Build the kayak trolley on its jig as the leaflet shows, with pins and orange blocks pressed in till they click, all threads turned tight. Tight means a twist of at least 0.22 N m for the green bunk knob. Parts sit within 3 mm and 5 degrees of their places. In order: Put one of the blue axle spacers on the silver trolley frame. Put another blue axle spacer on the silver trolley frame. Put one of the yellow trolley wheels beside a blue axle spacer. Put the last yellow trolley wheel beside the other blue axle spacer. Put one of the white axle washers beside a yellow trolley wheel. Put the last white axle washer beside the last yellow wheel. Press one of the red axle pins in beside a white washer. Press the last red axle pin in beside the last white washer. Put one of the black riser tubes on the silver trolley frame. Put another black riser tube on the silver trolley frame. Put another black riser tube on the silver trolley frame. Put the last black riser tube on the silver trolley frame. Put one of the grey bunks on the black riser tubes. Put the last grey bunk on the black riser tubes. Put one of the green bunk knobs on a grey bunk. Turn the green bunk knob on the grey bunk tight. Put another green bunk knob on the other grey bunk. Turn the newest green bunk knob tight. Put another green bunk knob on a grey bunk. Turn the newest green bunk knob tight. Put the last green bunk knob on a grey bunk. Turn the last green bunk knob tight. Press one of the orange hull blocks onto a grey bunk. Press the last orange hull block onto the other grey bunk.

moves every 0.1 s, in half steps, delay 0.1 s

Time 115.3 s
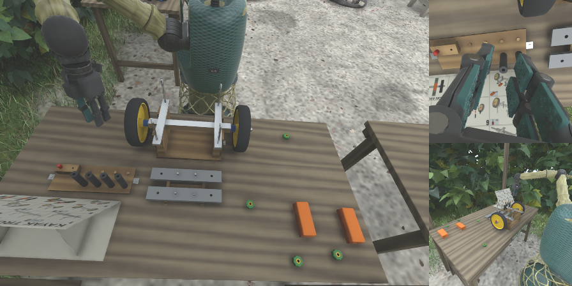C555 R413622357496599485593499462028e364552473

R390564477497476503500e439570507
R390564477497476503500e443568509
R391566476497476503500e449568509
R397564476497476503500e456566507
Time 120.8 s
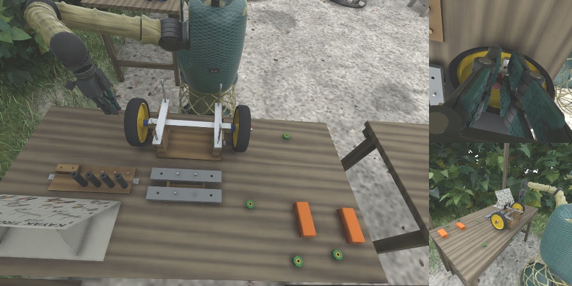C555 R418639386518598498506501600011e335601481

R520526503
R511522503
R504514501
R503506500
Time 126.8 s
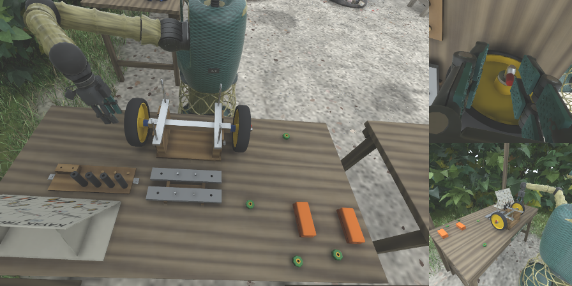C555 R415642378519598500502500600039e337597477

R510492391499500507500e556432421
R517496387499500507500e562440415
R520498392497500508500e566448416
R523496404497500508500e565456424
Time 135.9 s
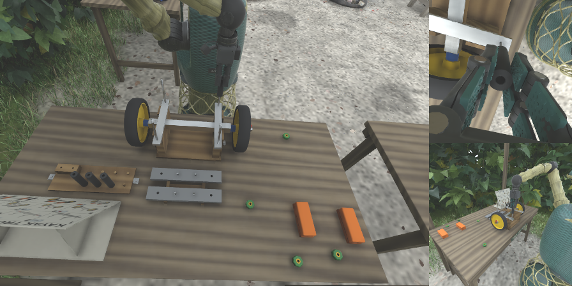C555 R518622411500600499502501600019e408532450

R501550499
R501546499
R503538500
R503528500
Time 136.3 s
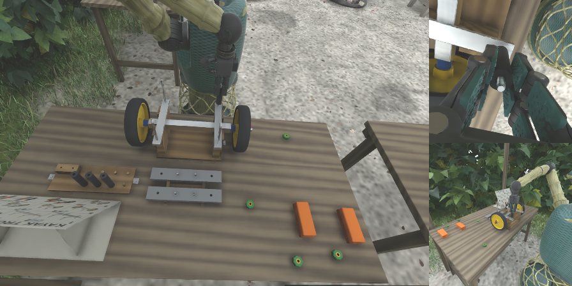C555 R518631411500600499502501600019e410534446

R501516499
R501508499
R500504500
hold
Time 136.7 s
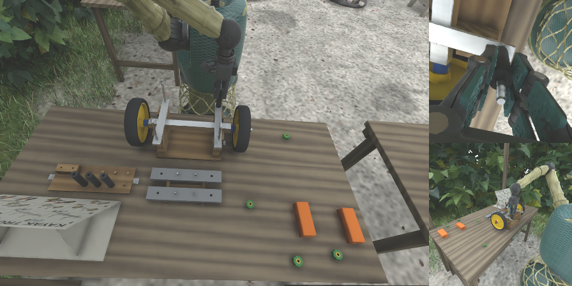C555 R518633411500600499502501600019e410535445

R500502500
hold
R503502500500500500500
hold
R500500500
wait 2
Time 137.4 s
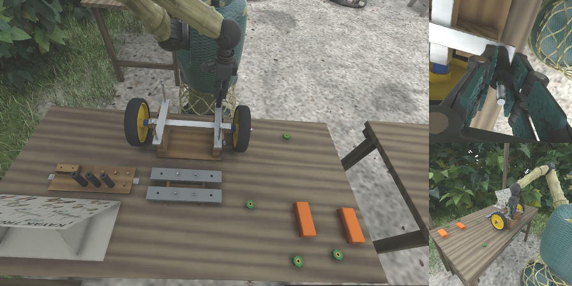C555 R518633411500600499502501600019e410535445

hold
R500500500500500500519
hold
hold
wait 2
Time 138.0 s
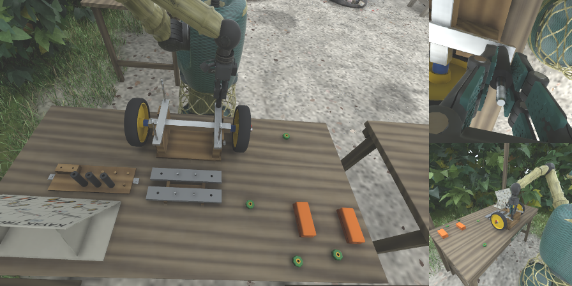C555 R518633411500600500502500600019e410535445

hold
hold
hold
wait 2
R503492500
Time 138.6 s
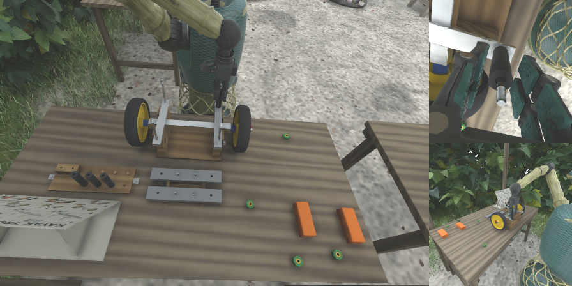C555 R518633411500600500502501600038e410535445

R501482501
R501466501
R500452500
R497442497
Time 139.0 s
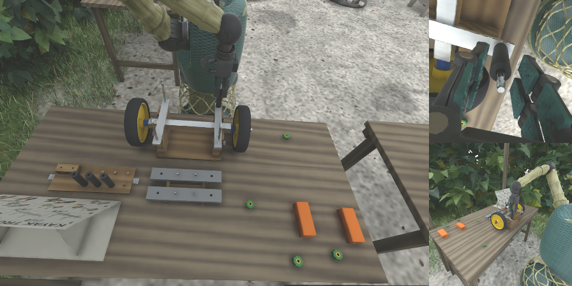C555 R518626411500600499502501600038e409533448

R492438494e483496517
R479444484e473504513
R463456469e465510510
R442470451e455520506
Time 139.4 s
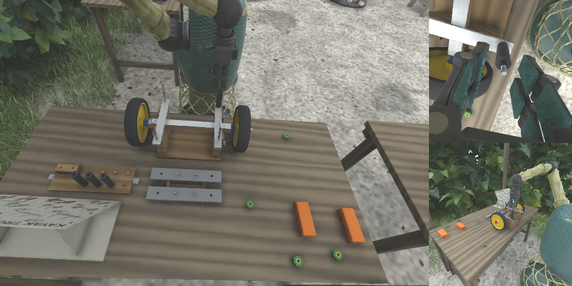C555 R513614407500600499502501600038e403534451

R425480436e446528503
R412488427e442536501
R405494419e442538499
R401496418e445540499
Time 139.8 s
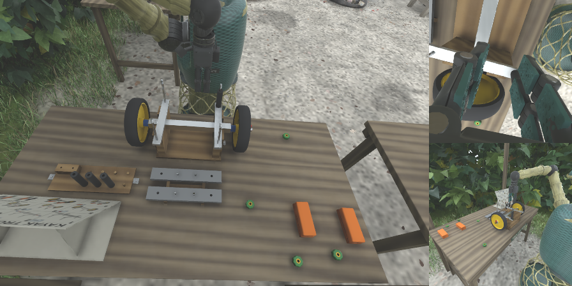C555 R494611392500600500502500600038e391541452

R399498417e448538499
R399496417e455538497
R401496415e462536496
R401498415e467534496
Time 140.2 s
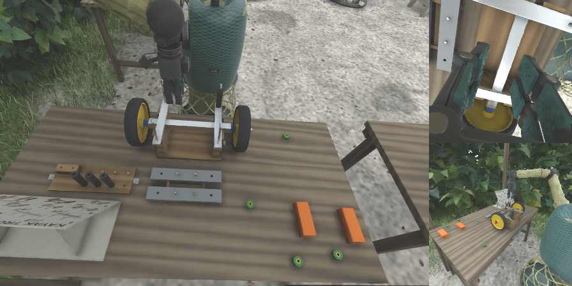C555 R472610374501600500502500600038e380550452

R401500418499500504500e473532493
R404508418
R407522421
R409534424
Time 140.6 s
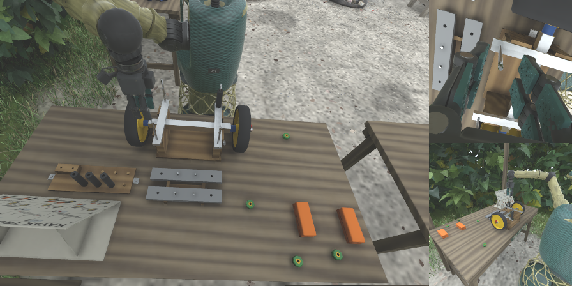C555 R450612357499600500502500600038e374557450

R412546427e480540480
R416558428e482544476
R419570431e484542476
R428574436e487540476
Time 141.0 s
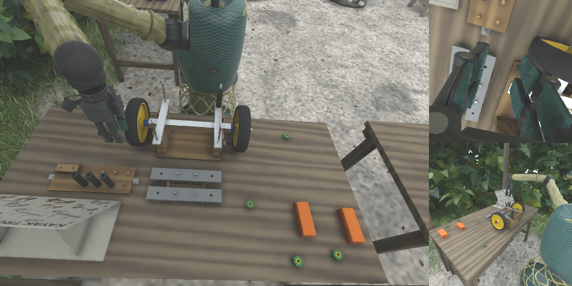C555 R429626340499600501502499600038e370566445

R435574444
R445570453
R456564462
R470556473
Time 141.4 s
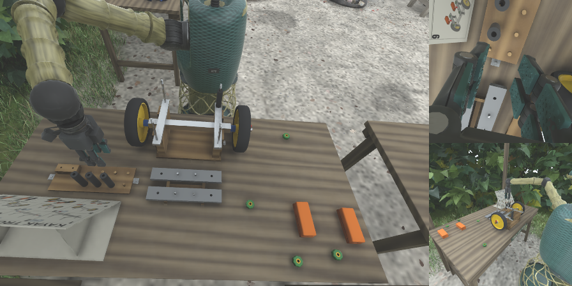C555 R418640332499600501502499600038e369573440

R483550483e494524489
R493542493e494522492
R500534497
R501524501
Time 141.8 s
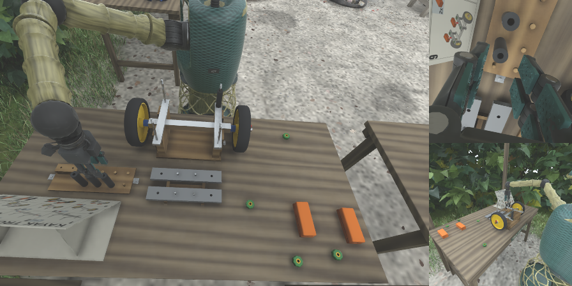C555 R416649329499600500502500600038e368577438

R501514501
hold
hold
hold
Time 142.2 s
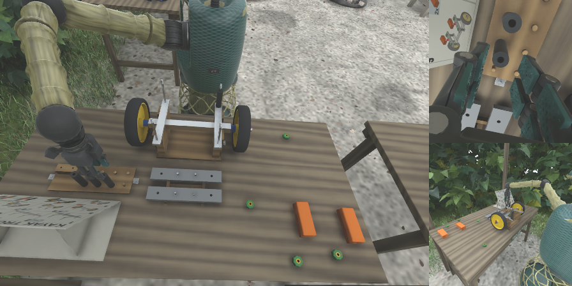C555 R416651329499600500502500600038e368578438

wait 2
R501506501
R501514501
R501528501501498499500
R503538500
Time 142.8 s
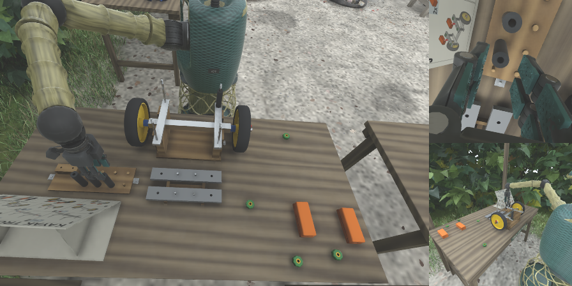C555 R416655329499600500502500600038e367579438

R503542500
R501540501e493520493
R501532501e493518496
R500526500
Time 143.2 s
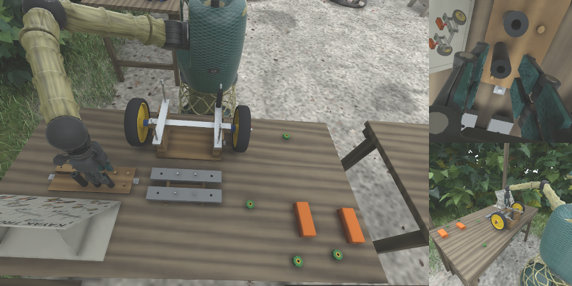C555 R416663330499600501501500600038e366582436

R501516499
R501508501
R501502501
hold
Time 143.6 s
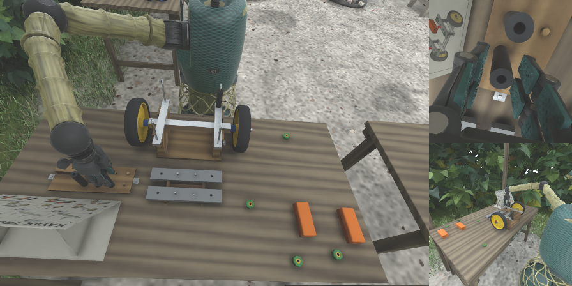C555 R416666329499600500501500600038e366583436

R503498500500500500472
hold
hold
R500500500
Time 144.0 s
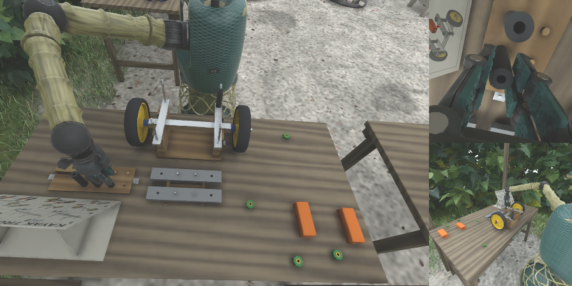C555 R416666329499600500501500600019e367583436

hold
hold
R501490501
R501480501
R501460501
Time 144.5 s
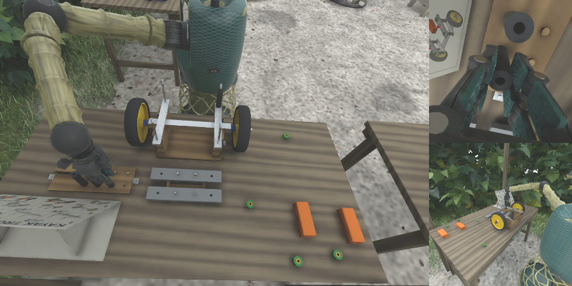C555 R416665329499600500501500600019e367582436

R501444501
R500430500
R504428501e503482508
R517428506
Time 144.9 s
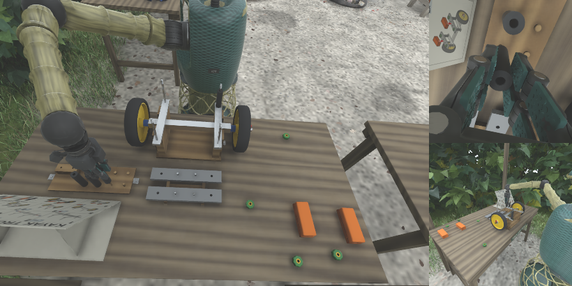C555 R416652329499600500502500600019e367578438

R531432511
R557434520
R579436525
R598440532e533462496
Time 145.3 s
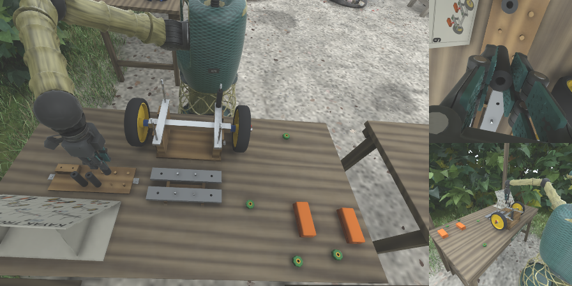C555 R425638332499600500501500600019e372570439

R610442537e537462494
R619444539e545458494
R620444541e552456493
R620444541e555454493
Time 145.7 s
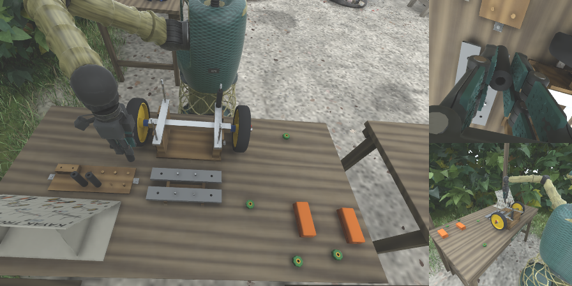C555 R449625340499600500502500600019e382561438

R619444539e559454491
R619444539e562456491
R619444539e566458493
R619444539e569458493
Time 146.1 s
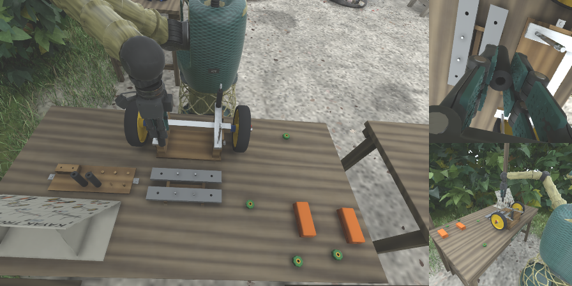C555 R475613348499600500502500600019e396551436

R619446539e574458494
R615448538500500500500e575462496
R606452535e571468497
R589462530e562474497
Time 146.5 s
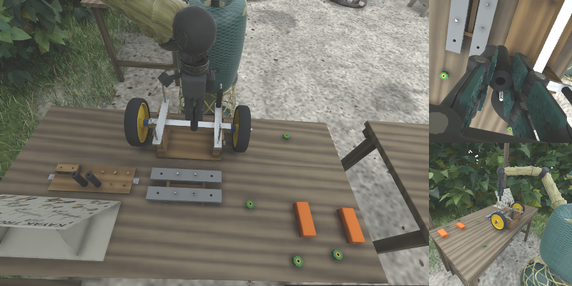C555 R503600357498600500502500600019e412542434

R572476524e549480499
R551490517e534488497
R534500511e521496496
R517510506e507502496
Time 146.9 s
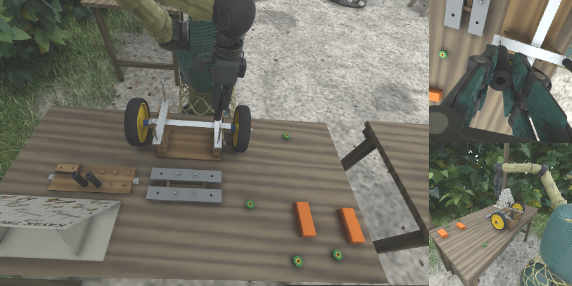C555 R516597361499600500502500600019e421539434

R506516503
R500514500
R500508500
hold
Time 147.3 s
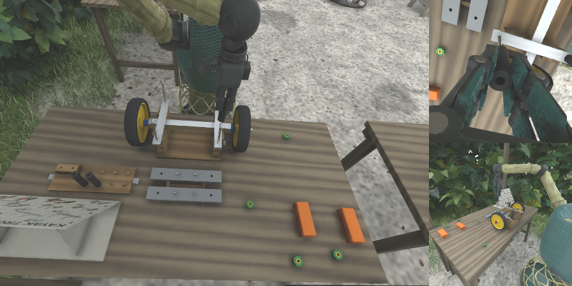C555 R516600361499600500502500600019e421540433

hold
R500500500
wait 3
R500500500
R500504500499502499500
R500510500
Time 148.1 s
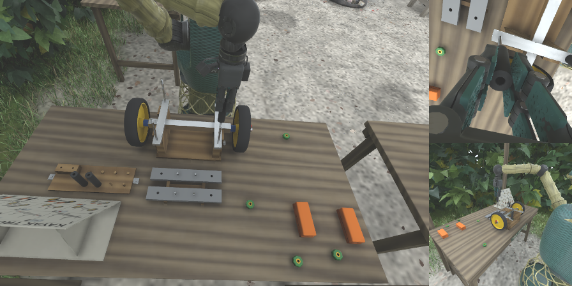C555 R516600361499600500502500600019e420540433

R500512500500500497500
R501516501500500497500
R501518501500502497500
R500520500
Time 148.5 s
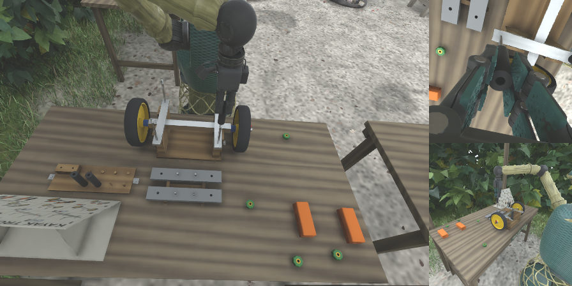C555 R516604361501600500503500600019e419541433

R500524500
R500534500
R501544501e494516486
R503552500
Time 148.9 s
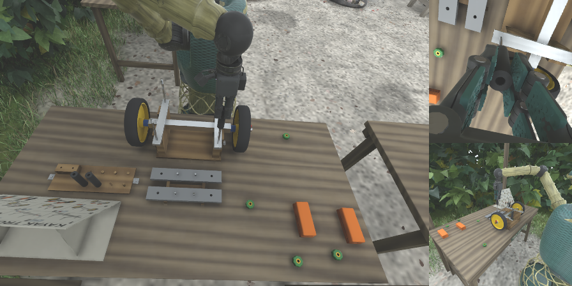C555 R516611361501600500503500600019e418543431

R501554499
R500552500
R500552500
R500552500e496516484
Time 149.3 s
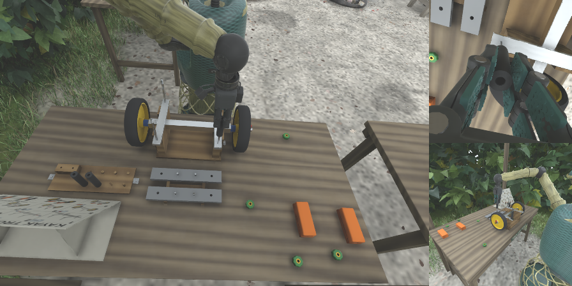C555 R516622361501600500503500600019e418546428

R501548499e496518484
R500538500
R501526499
R501516499
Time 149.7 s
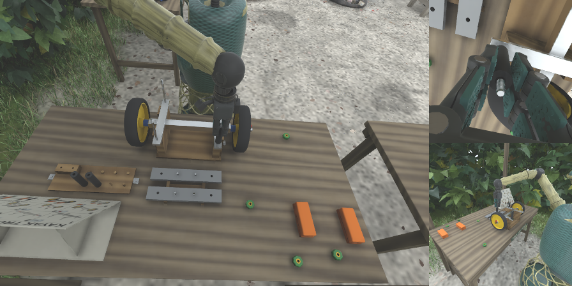C555 R516631361501600500503500600019e418548426

R500510500
hold
R500502500
hold
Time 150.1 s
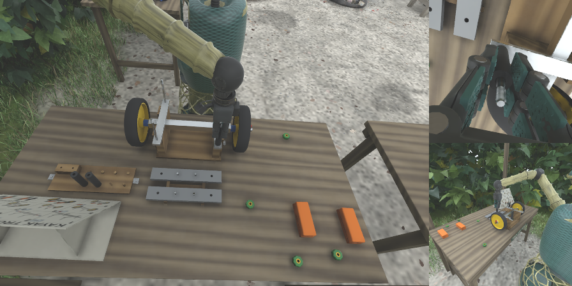C555 R516633361502600500503500600019e417549425

hold
R501502499500500500519
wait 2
R501500501
hold
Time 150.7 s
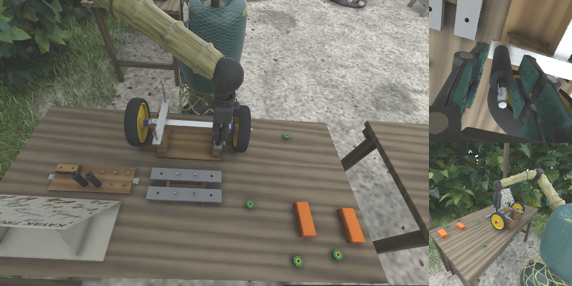C555 R516634360502600500503500600038e418549425

hold
hold
R500492500
R499480501
R500462503
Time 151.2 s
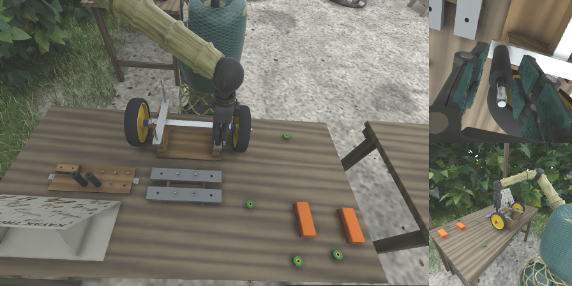C555 R516632361502600500503500600038e418548426

R500446500
R496438499e494486514
R489440497e489490514
R467454490e477496514
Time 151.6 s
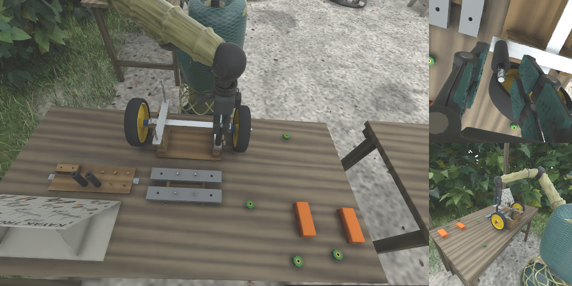C555 R516621361502600500503500600038e417545429

R445472485e463502514
R421494477e446512514
R400510470499498501500e434522513
R384522466e425530513
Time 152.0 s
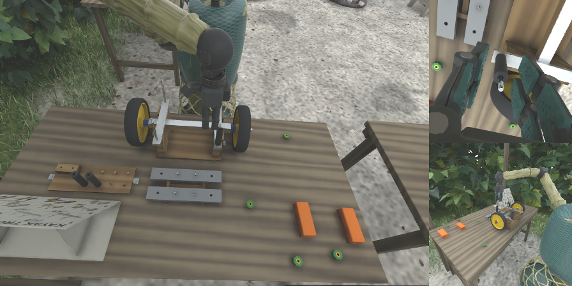C555 R502616357502600500503500600038e405548432

R377528465e424534514
R376530463501500501500e428538516
R374530462e431538516
R374530462500500503500e435538517
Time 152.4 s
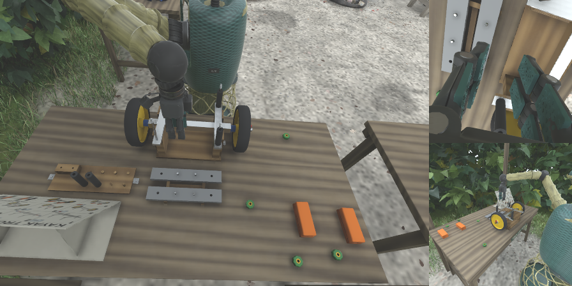C555 R471623348501600500502500600038e389556436

R373530463e438538517
R376530463e443540517
R376530463e448538516
R376532463500500503500e452538514
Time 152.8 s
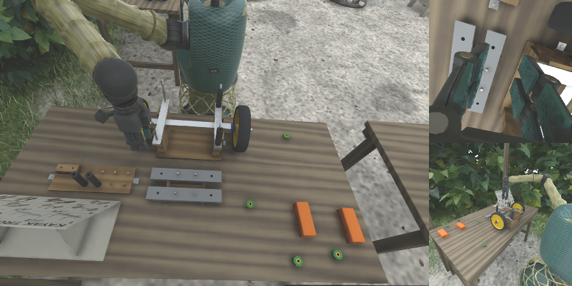C555 R443630341501600500502500600038e376565440

R377530462e458538511
R381530463e463536511
R390530466e469534509
R407532472e475530506
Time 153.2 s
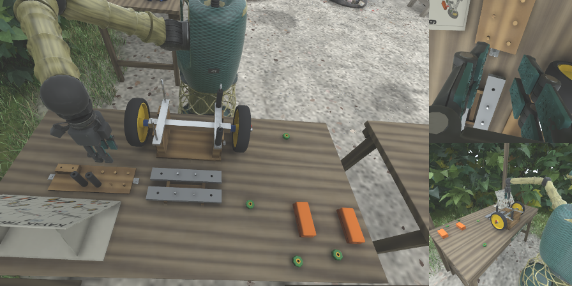C555 R419636334500600501502499600038e367573443

R425534476499500504500e482526501
R446536483
R466536489
R484536496
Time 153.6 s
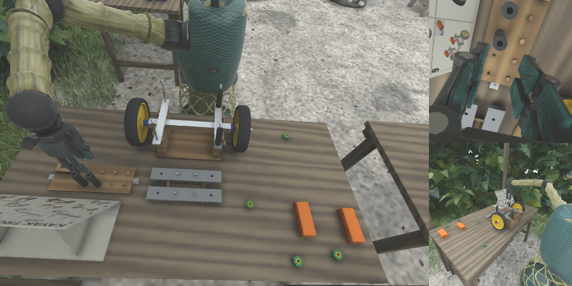C555 R403645330499600500502500600038e364578443

R497534500
R503524500
R501512499
R501504501
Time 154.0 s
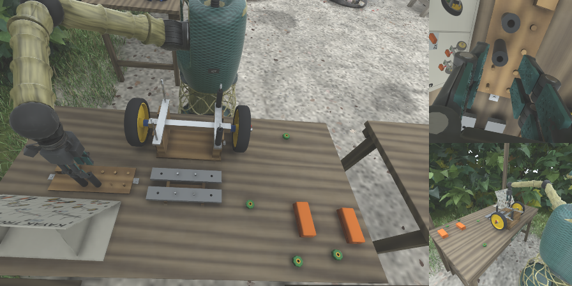C555 R403651329498600500502500600038e363580442

R501500501
hold
hold
R503504500
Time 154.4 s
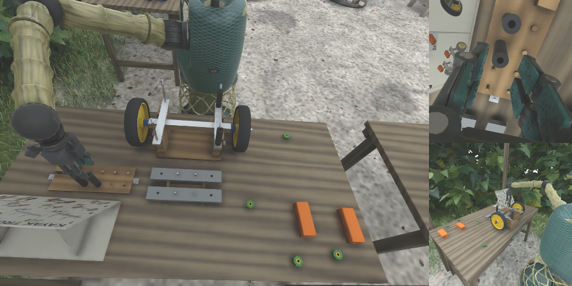C555 R403651330498600500502500600038e363580442

R501510501
R501520501
R503528500500500497500
R504534499
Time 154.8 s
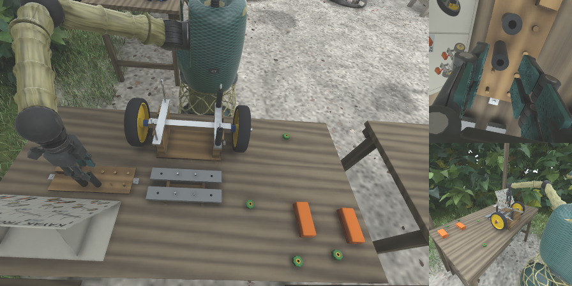C555 R403655330499600500502500600038e363581442

R503538500e494518494
R504534501e493518496
R503528500
R501522501
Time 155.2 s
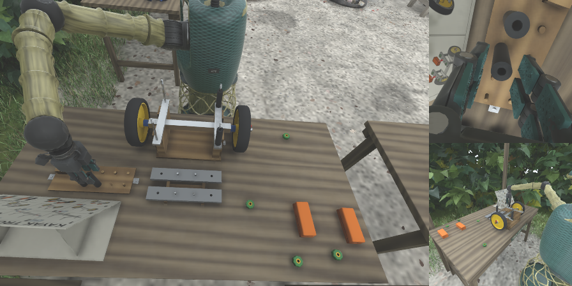C555 R404663329500600500502500600038e362584440

R501516501
R500510500
R500506500
hold
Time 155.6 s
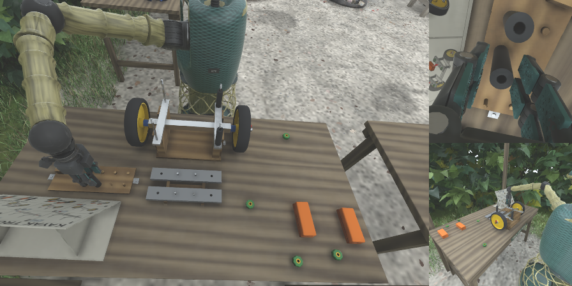C555 R403666329500600500502500600038e362585440

hold
R501498501500498500472
hold
R501498501500500500500
